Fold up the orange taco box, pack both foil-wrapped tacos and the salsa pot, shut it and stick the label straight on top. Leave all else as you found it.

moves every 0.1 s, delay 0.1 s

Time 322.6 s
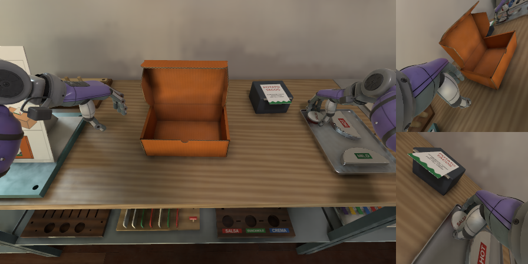C548 R605610368500600500484500599050t515513625i521578625m504578626r488573621e599566272 L442584337508599512443515419052t515487624i521420625m504420625r487419622e399578255 E500548

Rt500506499
hold
R500496500t500507500
R500491500
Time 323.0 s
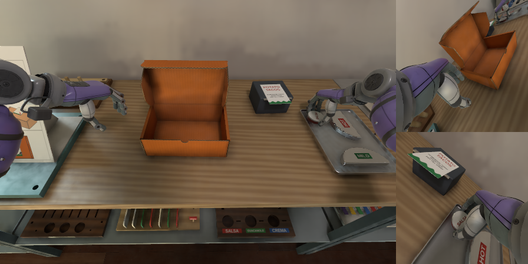C548 R605610368500600500484500599048t515514624i521576625m504576625r488571621e599566272 L442584337508599512443515419052t515487624i521420625m504420625r487419622e399578255 E500548

R500481500t500508500m500497500r500499500
R498469499
R488465494501500500500
R471470484502499501500
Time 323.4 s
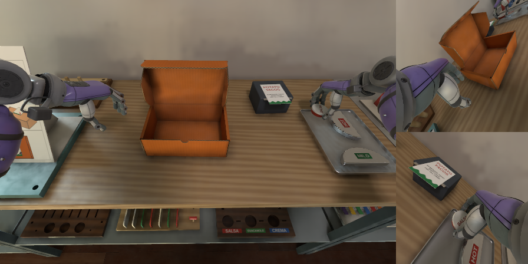C548 R604600368500600501484499599047t515514625i521576625m504576626r488571621e601564272 L442584337508599512443515419052t515487624i521420625m504420625r487419622e399578255 E500548

R454479475503499501500
R446487471504499501500
R442492469504499501500
R439494468504498502500
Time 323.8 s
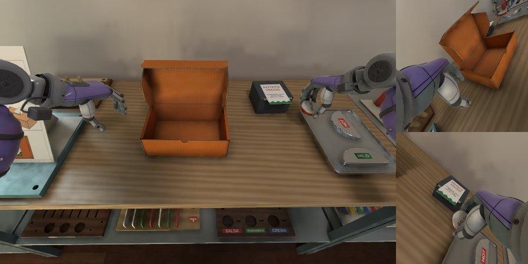C548 R585592358500600506483494598047t515514625i521576625m504576626r488571621e605567264 L442584337508599512443515419052t515487624i521420625m504420625r487419622e399578255 E500548

R439494468504498502500
R440493469504499502500
R441493469504499501500
R441493469504498501500
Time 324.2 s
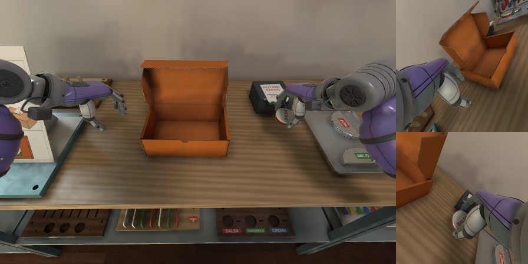C548 R560589345498599513482487597047t515514625i521576625m504576626r488571621e605573258 L442584337508599512443514419052t515487624i521420625m504420625r487419622e399578255 E500548

R441493469504498501500
R439493468504498501500
R439494473503498501500e469516518
R438495481502498501500t499507499e461514525
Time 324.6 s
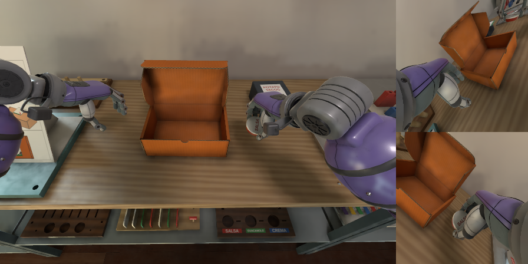C548 R534586332496598519479481596047t515514625i521576625m504576626r488571621e597580260 L442584337508599512443514419052t515487624i521420625m504420625r487419622e399578255 E500548

R442497493e455510530
R444499504499498499500
R444501512498497498500
R445501516497498498500
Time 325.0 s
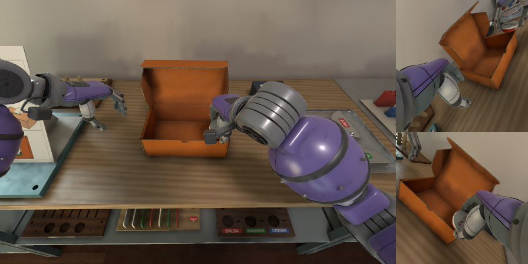C548 R510585330496598519477480595047t514514624i521576625m504576626r488571621e579584272 L442583337508599512443514419052t515487624i521420625m504420625r487419622e399578255 E500548

R447502516497498499500e453491525
R446501517497498499500e460481527
R446502517497498498500e460479525
R447502517497498498500e456482518
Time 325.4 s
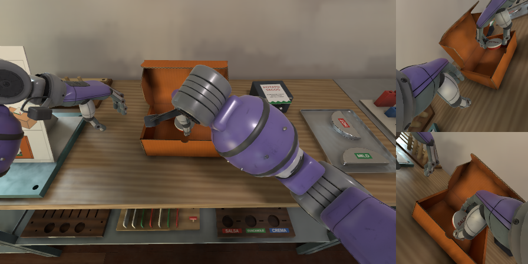C548 R488586337499599515474486596047t514514624i521576625m504576626r488571621e559580284 L442584337508599512443514419052t515487624i521420625m504420625r487419622e399578255 E500548

R457502513498498499500e463487510
R480500506
R496500502
hold
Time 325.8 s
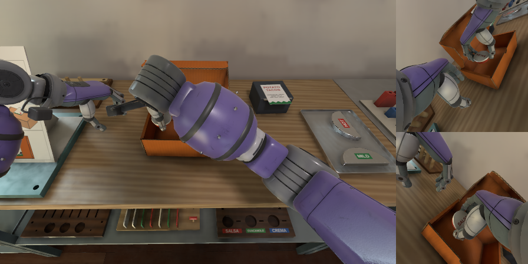C548 R474586341501599512472489595047t514514624i521576625m504576626r488571621e545574289 L442584337508599512443514419052t515487624i521420625m504420625r487419622e399578255 E500548

hold
hold
R500515510495500501500
R501531519490500501500
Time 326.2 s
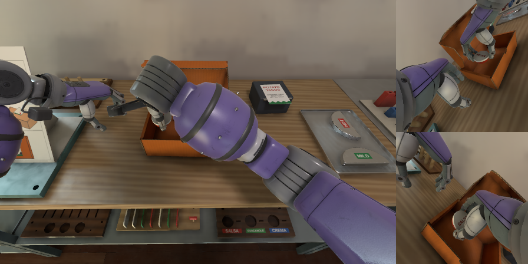C548 R474587341500599512472489595047t514514624i521576625m504576626r488571621e545574289 L442584337508599512443515419052t515487624i521420625m504420625r487419622e399578255 E500548

R501538519490500500500
R500534513495500500500t501507499i499496500
R500534508498500500500
R501533505
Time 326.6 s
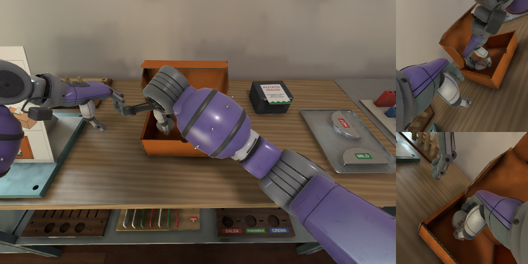C548 R474602347500600500472500596047t514514624i521576625m504576626r488571621e543576288 L442584337508599512443514419052t515487624i521420625m504420625r487419622e399578255 E500548

R501524503
R500514501t500505500i500497500
Rt500502500i500499500m500499500
R500501500t500499500i500501500m500501500r500501500
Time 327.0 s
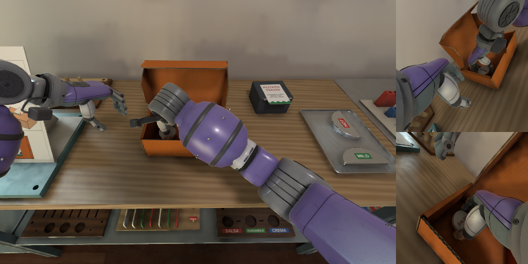C548 R474611348500600500472500596047t515514624i521577625m504576626r488571621e543579285 L442584337508599512443515419052t515487624i521420625m504420625r487419622e399578255 E500548

Rt500499500m500502500r500502500
Rt500498500i500502500m500502500r500503500
Rt500498500i500503500m500503500r500503500
Rt500495500i500506500m500507500r500507500
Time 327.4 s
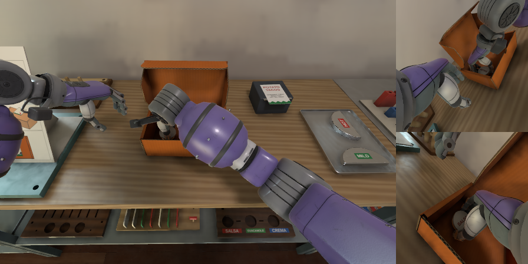C548 R474611349500600500472500596051t515512624i521578625m504578626r488573621e543579285 L442584337508599512443515419052t515487624i521420625m504420625r487419622e399578255 E500548

Rt500494500i500507500m500508500r500513500
Rt500496500
hold
R500495500r500503500
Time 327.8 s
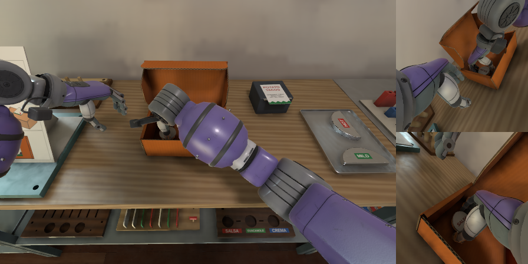C548 R474611349500600500472500596064t514507624i521585625m504586626r488585621e543579285 L442584337508599512443515419052t515487624i521420625m504420625r487419622e399578255 E500548

R500485500
R500473498t501501500e501490508
R500463494501500500500e502488510
R504458487505502500500t500499500i500502500m500501499r500502500
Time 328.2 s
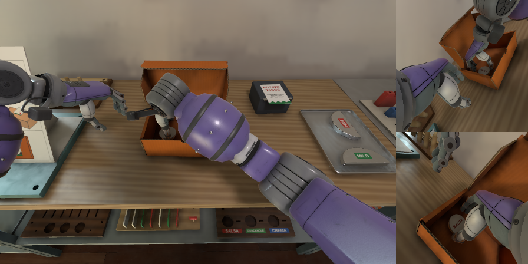C548 R474603348500600500472500596064t515507624i521586625m504587626r488587621e543577287 L442584337508599512443515419052t515487624i521420625m504420625r487419622e399578255 E500548

R512455477510505500500
R528467472511511500500m500501500r500501500
R548483474508518500500e534507493
R562494477505523500500e544504493
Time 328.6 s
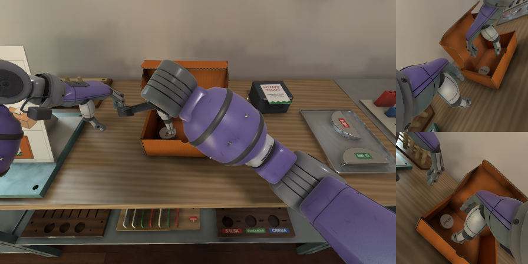C548 R482587339500599514483487598067t515506624i521588625m504588625r488588621e548577287 L442584337508599512443515419052t515487624i521420625m504420625r487419622e399578255 E500548

R568498478504525500500e544505489
R559500481503522500500e535507487
R547499486503518501500e535493495
R538500490502514500500e546461512
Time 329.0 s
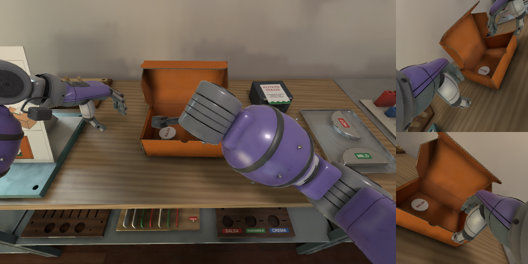C548 R508585331504598519515480597067t515506624i521588625m504588626r488588621e565579283 L442584337508599512443515419052t515487624i521420625m504420625r487419622e399578255 E500548

R537500493501513500500e548442518
R548502498500517501500e546450506
R560503504499522502500e543469490
R566504512498523503500e538484481
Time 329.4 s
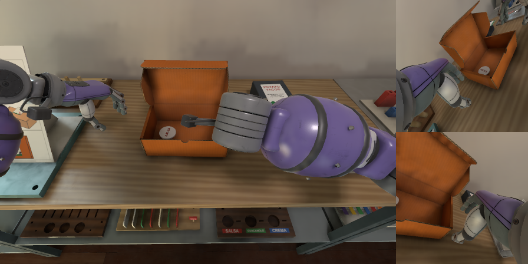C548 R526586329507598521536478591067t515506624i521588625m504588626r488588621e584561287 L442583337508599512443515419052t515487624i521420625m504420625r487419622e399578255 E500548

R568505519497523503500e534491478
R568506523497523503500e529493479
R566505524497523503500e523492482
R566506523497522504500e518493485
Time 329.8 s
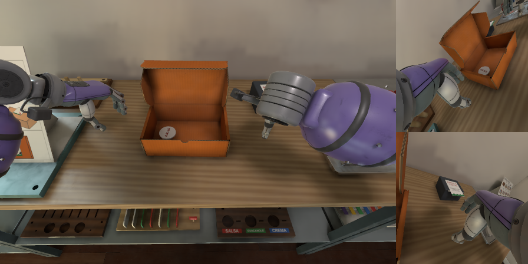C548 R551587336508599515562483577067t515506624i521588625m504588626r488588621e599556278 L442584337508599512443515419052t515487624i521420625m504420625r487419622e399578255 E500548

R565505523498522504500e514493488
R566506523498522503500e509494492
R566505524498522503500e505494497
R565506523498522503500e500495502
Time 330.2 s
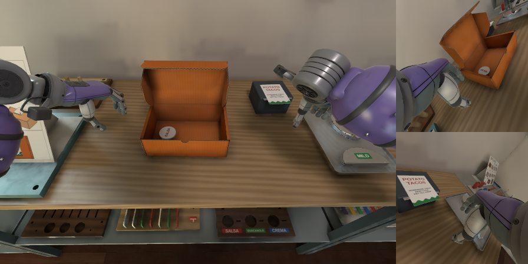C548 R582590347506600507586491550067t515506624i521588625m504588626r488588621e605553273 L442584337508599512443515419052t515487624i521420625m504420625r487419622e399578255 E500548

R567505524498523503500e495495508
R565505523498522503500e490494514
R564506523498521503500e484492521
R554512520498518502500
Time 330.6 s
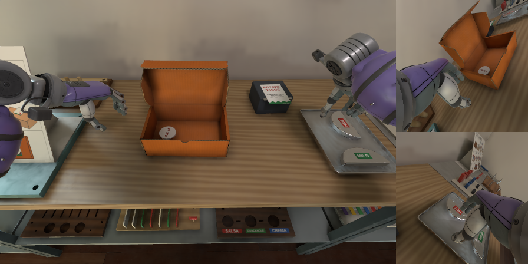C548 R609593356501600502598498519067t515506624i521588625m504588626r488588621e604551276 L442584337508599512443515419052t515487624i521420625m504420625r487419622e399578255 E500548

R541522515499514501500
R525523509499509500500
R510512505
hold
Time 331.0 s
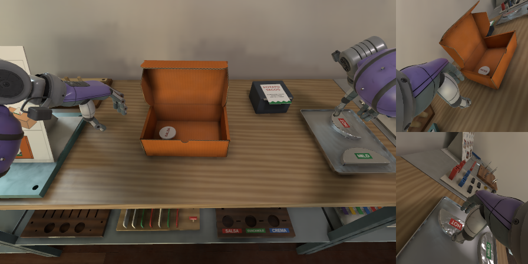C548 R625600361499600499600501501067t515506624i521588625m504588626r488588621e594549285 L442584337508599512443514419052t515487624i521420625m504420625r487419622e399578255 E500548

hold
R499500500
hold
R499502500
